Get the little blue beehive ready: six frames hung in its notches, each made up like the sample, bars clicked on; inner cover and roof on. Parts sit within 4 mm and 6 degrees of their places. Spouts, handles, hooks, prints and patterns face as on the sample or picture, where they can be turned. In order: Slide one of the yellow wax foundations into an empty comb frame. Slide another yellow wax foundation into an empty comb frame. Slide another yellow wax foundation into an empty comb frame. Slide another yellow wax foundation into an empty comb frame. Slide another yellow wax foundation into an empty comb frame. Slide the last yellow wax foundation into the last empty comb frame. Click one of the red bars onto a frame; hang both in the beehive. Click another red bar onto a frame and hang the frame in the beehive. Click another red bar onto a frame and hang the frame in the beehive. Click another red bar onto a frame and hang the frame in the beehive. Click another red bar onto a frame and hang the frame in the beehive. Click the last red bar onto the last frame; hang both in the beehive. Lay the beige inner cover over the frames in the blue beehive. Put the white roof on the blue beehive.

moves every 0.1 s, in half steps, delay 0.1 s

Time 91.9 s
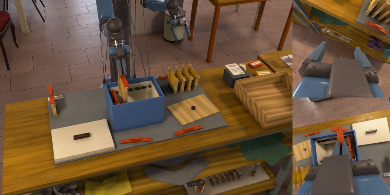C540 R479724554517580443405499470011e453714656 L570767717534577445415500447094e510745814

hold
R500516502500500498500
R500536502
R500554502
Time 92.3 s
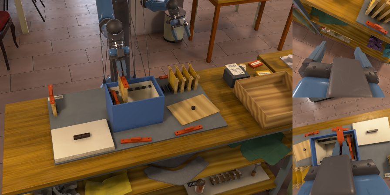C540 R479726554518580443405500470011e453715656 L570767717534577445415500447094e510745814

R500562500
R500574500
R500578500
R500576500
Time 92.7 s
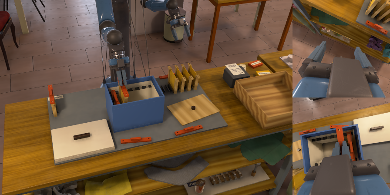C540 R479741554518580443405500470011e452720660 L570767717534577445415500447094e510745814

R500570502
R500552502
R500536502
R500524500
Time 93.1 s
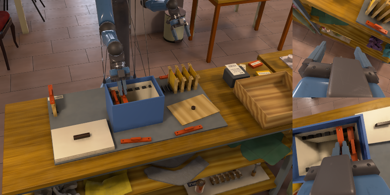C540 R479755554518580443405500470011e451724664 L570767717534577445415500447094e510745814

R500520500
R500510500
hold
hold
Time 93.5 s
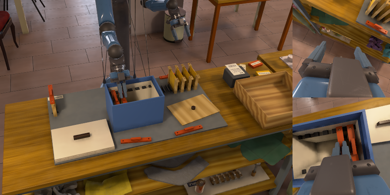C540 R479759554518580443405500470011e451724664 L570767717534577445415500447094e510745814

R500500500500500498510
R500500500500500498508
R502500502500500500500
hold
R500500500
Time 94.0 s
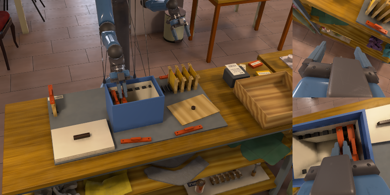C540 R479759554518580443405501470021e451724664 L570767717534577445415500447094e510745814

hold
hold
hold
hold
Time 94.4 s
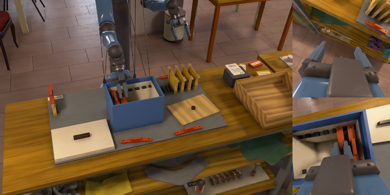C540 R479759554518580443405501470019e451724664 L570767717534577445415500447094e510745814

hold
R500478500
R500456500
R500442500
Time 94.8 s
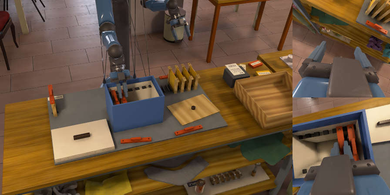C540 R479757554518580443405501470019e451724664 L570767717534577445415500447094e510745814

R502436502
R506432514502500500500
R515438530504502502500
R529468555508504504500
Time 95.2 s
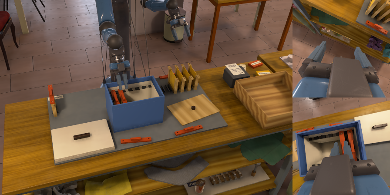C540 R479743555518580443405501470019e452722662 L570767717534577445415500447094e510745814

R542504579514504504500
R546522589516506504500
R546524589516506504500
R546526589516504502500
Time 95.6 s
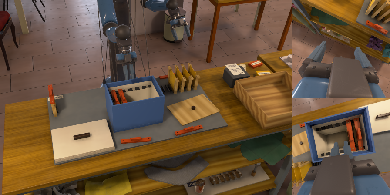C540 R487741570514585450403500474019e456727668 L570767717534577445415500447094e510745814

R548526591516502502500
R548526589514502502500
R550524589512504502500
R552522587512504502500
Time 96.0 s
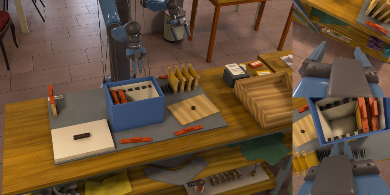C540 R498747590511590459403501476019e461732677 L570767717534577445415500447094e510745814

R552524585512504502500
R546538579512502504500
R542554571510502504500
R535574557508502502500
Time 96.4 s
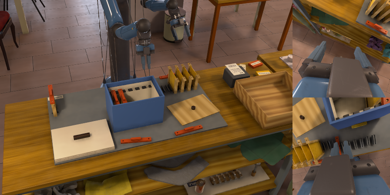C540 R509753609508594466402501479019e465737686 L570767717534577445415500447094e510745814

R525586543506502500500
R515592528
R510590516502500500500
R506574510
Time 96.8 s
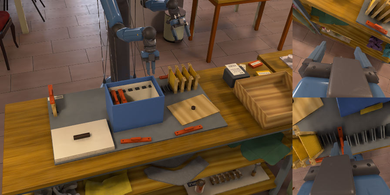C540 R515771619506595470402500481019e463741695 L570767717534577445415500447094e510745814

R502552504
R500526500
hold
hold
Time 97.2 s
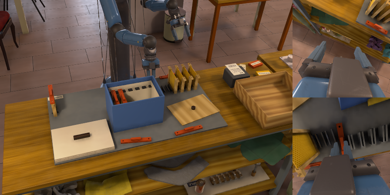C540 R515783620506595471402500481019e462743697 L570767717534577445415500447094e510745814

hold
hold
R498520500
R498540500
R498544500502502502500
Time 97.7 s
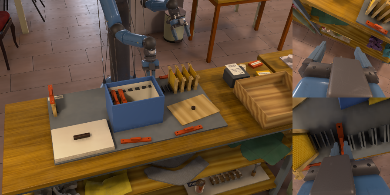C540 R515786620506595471402500481019e462743698 L570767717534577445415500447094e510745814

R498536500500502500481
R500522500500500500500
hold
hold
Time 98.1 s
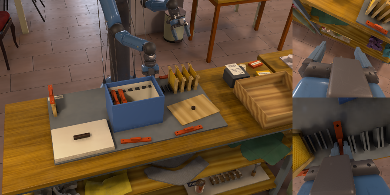C540 R515793620505596472402500481012e461744698 L570767717534577445415500447094e510745814

hold
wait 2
R500478500
R502456500
R516434500500498500500
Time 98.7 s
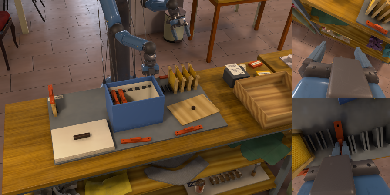C540 R515791620505596471402500481011e461743698 L570767717534577445415500447094e510745814

R534422499500496500500
R554422495500494500500
R568430496500490500500
R572434496500490500500
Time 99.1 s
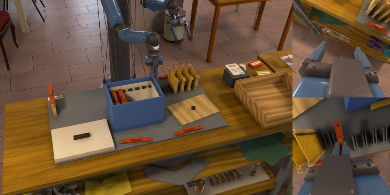C540 R522776619506596471402500479011e467740694 L570767717534577445415500447094e510745814

R570436496500492500500
R554448497500494500500
R536464499500494500500
R518482498
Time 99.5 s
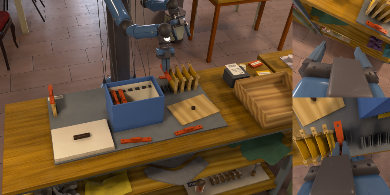C540 R537762618508596472404500472011e478732688 L570767717534577445415500447094e510745814

hold
hold
hold
hold
hold
